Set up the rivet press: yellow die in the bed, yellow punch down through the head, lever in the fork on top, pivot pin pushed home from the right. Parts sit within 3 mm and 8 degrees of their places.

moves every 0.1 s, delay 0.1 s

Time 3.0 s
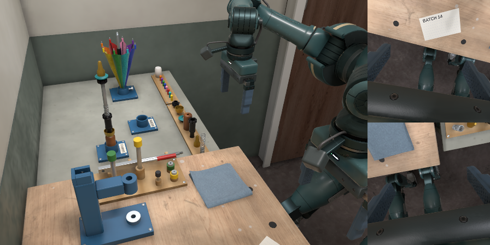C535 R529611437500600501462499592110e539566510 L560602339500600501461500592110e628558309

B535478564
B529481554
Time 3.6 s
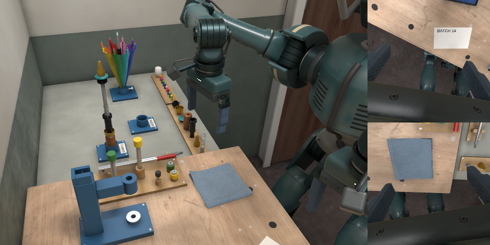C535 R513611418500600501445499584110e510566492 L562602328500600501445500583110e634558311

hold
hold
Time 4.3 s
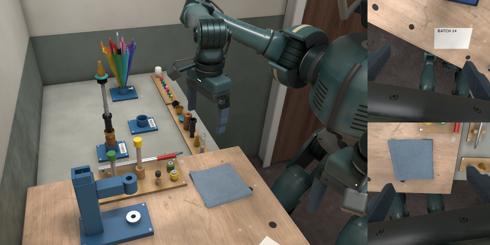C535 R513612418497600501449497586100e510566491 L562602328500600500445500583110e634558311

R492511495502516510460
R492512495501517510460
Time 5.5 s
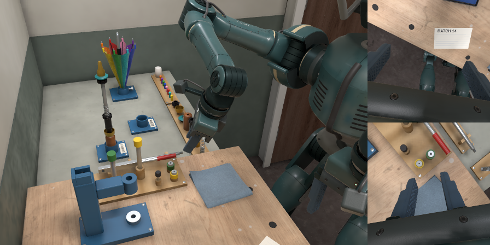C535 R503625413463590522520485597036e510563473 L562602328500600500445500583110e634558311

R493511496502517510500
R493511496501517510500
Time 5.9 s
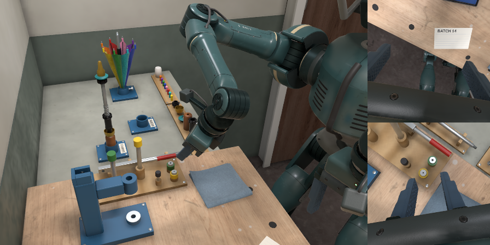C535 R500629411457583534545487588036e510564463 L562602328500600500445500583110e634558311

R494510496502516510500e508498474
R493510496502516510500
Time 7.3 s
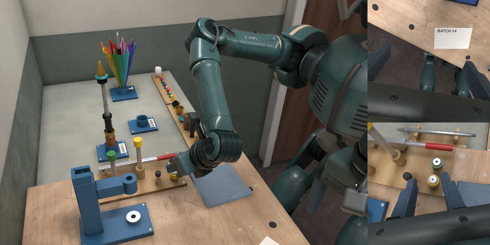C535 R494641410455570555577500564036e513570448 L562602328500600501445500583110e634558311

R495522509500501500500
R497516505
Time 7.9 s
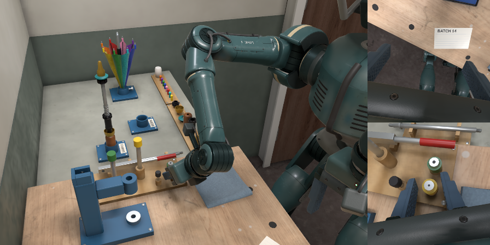C535 R493649414455570555577500563036e512574449 L562602328500600501445500583110e634558311

hold
hold
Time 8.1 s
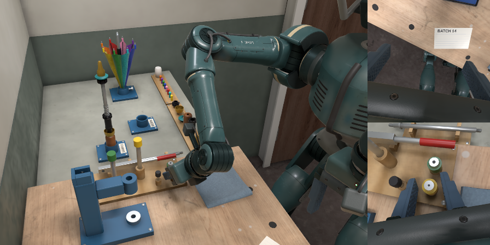C535 R493649414455570555577500563026e512574449 L562602328500600501445500583110e634558311

hold
hold
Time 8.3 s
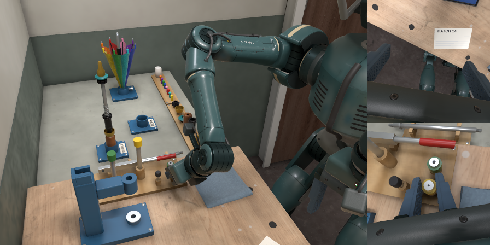C535 R493649414455570555577500563020e512574449 L562602328500600501445500583110e634558311

hold
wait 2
R500489500
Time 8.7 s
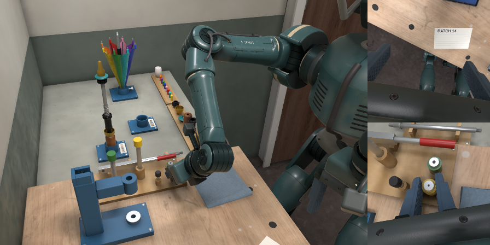C535 R493649414455570555577500563020e512574449 L562602328500600501445500583110e634558311

R500478498500498500500
R499476489500493500500
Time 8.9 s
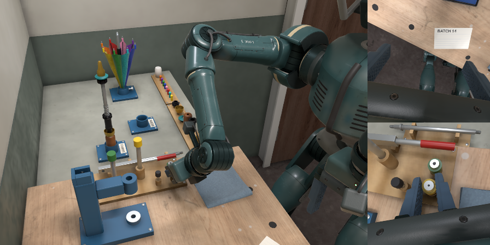C535 R493645413455570555577500564020e512571450 L562602328500600501445500583110e634558311

R497482480500488500500
R495490473500485500500
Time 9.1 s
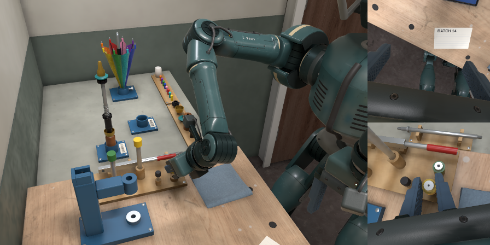C535 R492641409450570551571500570020e513569449 L562602328500600501445500583110e634558311

R494497471500483500500
R491501470500482500500
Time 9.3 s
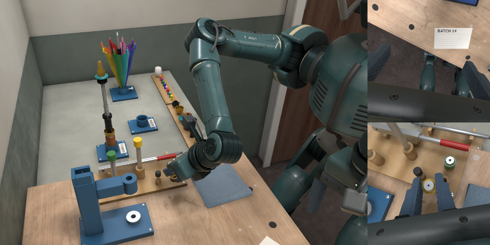C535 R491640403445570545563499578020e514569446 L562602328500600501445500583110e634558311

R487501470500482500500
R482502470499482500500
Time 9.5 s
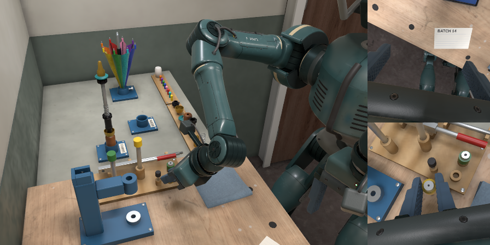C535 R488640397440570537552499586020e515569444 L562602328500600501445500583110e634558311

R478502471499482500500
R476502471499482500500
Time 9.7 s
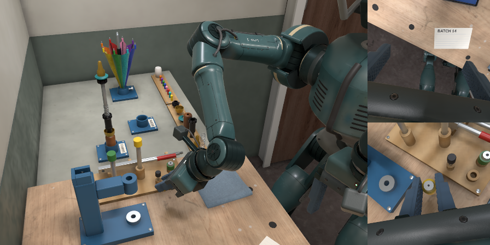C535 R484641391436571529540499591020e515570443 L562602328500600500445500583110e634558311

R476502471500482500500
R476503472500483500500
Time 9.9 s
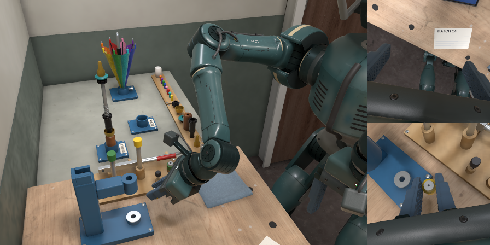C535 R480641386433571523531499595020e516570442 L562602328500600500445500583110e634558311

R477503475499484500500
R480504485499490500500
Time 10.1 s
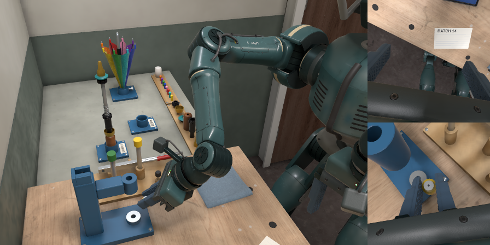C535 R474642379431571513517499599020e516573441 L562602328500600501445500583110e634558311

R483504495499495501500
R489504499
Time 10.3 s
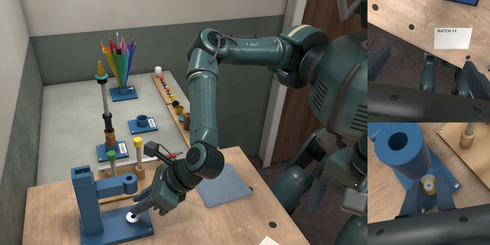C535 R470643378430571509513499599020e515574441 L562602328500600501445500583110e634558311

R494502500500500500500
hold
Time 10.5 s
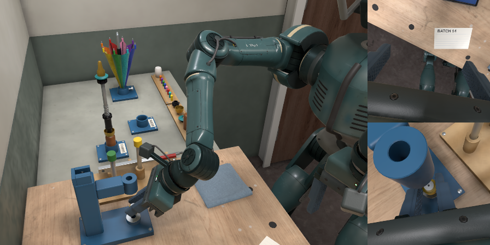C535 R469643378430571509513499599020e515575441 L562602328500600501445500583110e634558311

hold
hold
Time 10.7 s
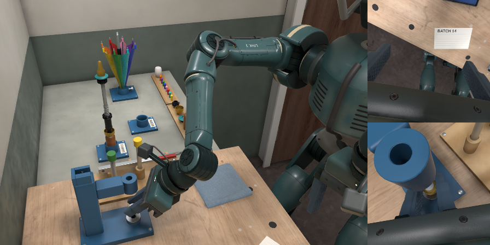C535 R469643378430571509513499599020e515575441 L562602328500600501445500583110e634558311

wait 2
R499504500
R498509499
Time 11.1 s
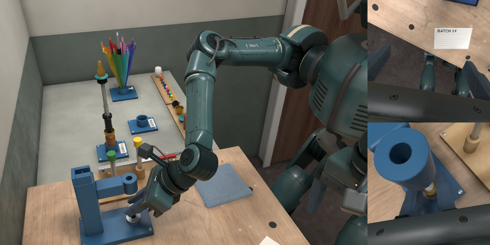C535 R469644378430571509513499599020e515575441 L562602328500600501445500583110e634558311

R499511499
R500509500
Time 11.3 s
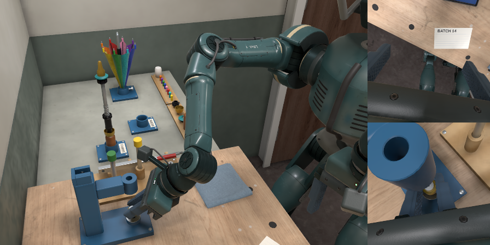C535 R469646377430571510513499599020e515576440 L562602328500600501445500583110e634558311

R500507500
R499503500
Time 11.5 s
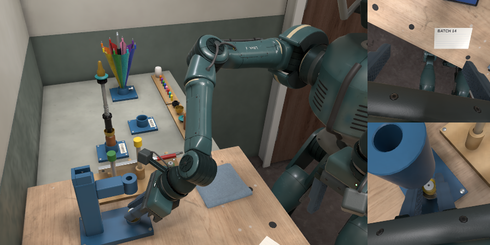C535 R468648378430571509513499599020e515577440 L562602328500600501445500583110e634558311

R500500500
hold
R500500500500500500510
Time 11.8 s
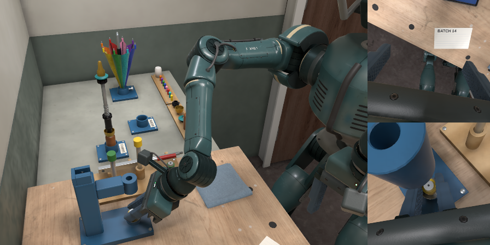C535 R468648378430571509513499599020e515577440 L562602328500600501445500583110e634558311

hold
hold
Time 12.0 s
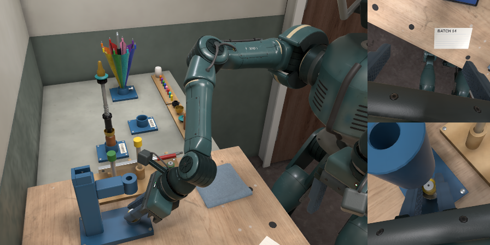C535 R468648378430571509513499599028e515577440 L562602328500600501445500583110e634558311

hold
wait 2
R510492499500500500508
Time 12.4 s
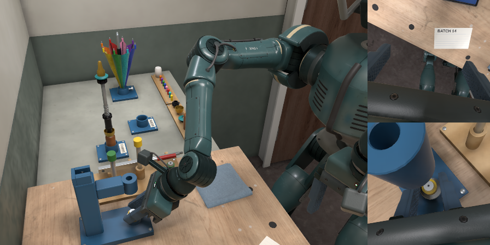C535 R468648378430571509513499599030e515577440 L562602328500600501445500583110e634558311

R520482498500499500500
R527471501500498499500
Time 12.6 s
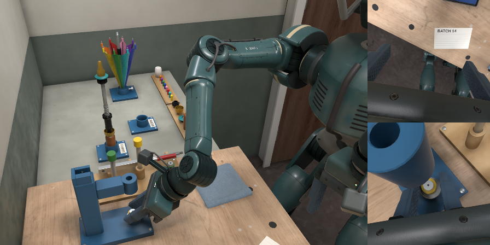C535 R471645377430571509513499599038e515574441 L562602328500600501445500583110e634558311

R528467509500496497500e501469516
R519467522501493494500
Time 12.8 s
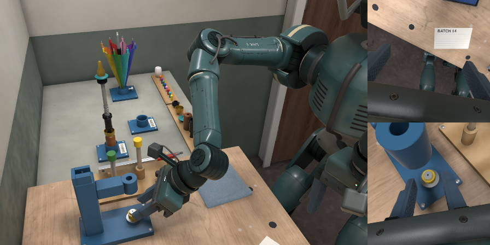C535 R477639378431572508511499599038e516568444 L562602328500600501445500583110e634558311

R508468533501491492500
R501470540501489491500
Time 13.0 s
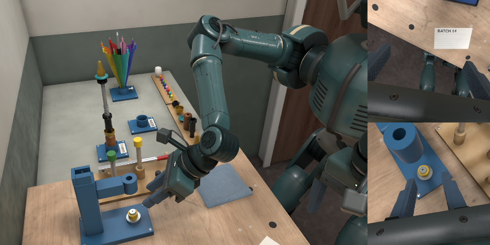C535 R481632383434575505505498600038e514562453 L562602328500600501445499583110e634558311

R499471542501488491500
R497473541501487490500
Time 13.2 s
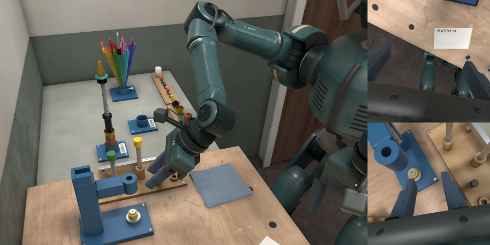C535 R481626392439579500497498600038e512558466 L562602328500600501445500583110e634558311

R493476541502487490500
R486483539502487490500
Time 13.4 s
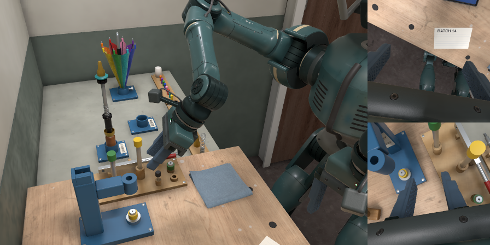C535 R480621400445583495487498599038e512558479 L562602328500600501445499583110e634558311

R482490534501488490500
R482496525501490492500
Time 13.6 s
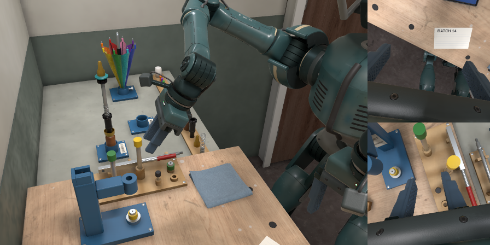C535 R477618408452587491478498597038e512559489 L562602328500600501445500583110e634558311

R486499516501493495500
R493500508501497497500
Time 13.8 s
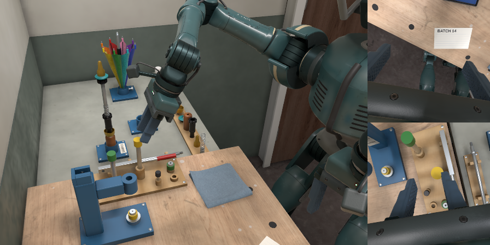C535 R474617412456589489472499596038e512560492 L562602328500600501445500583110e634558311

hold
R500500500500500500500
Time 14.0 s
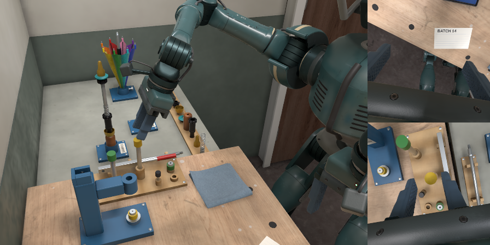C535 R472617414459590488469499595038e512562493 L562602328500600501445500583110e634558311

hold
R499502500
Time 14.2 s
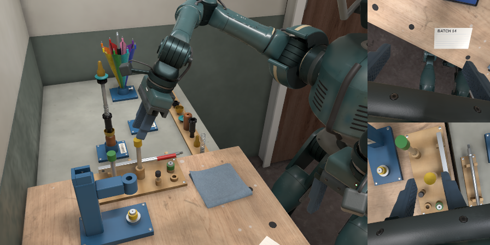C535 R472617414459590488469499595038e512562493 L562602328500600501445500583110e634558311

R497509500
R494517499e498502495
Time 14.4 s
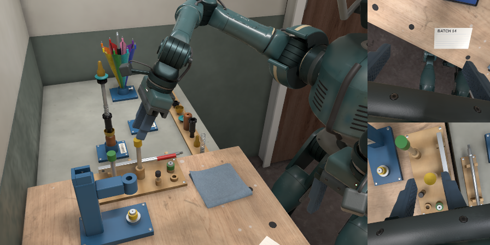C535 R472618414459590488469499595038e512562493 L562602328500600501445500583110e634558311

R493520498501501500500e497503494
R493517498
